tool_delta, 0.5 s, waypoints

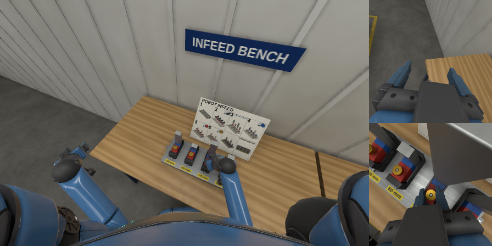R 141 766 306, -18 87 46, 93 0 36, 27. L -517 586 275, -56 60 57, 68 -5 73, 94. Base. Camera 851, 0 79 61, 100 0 0

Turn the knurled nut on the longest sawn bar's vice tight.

R500499500454500582473 L500501501 B500500500
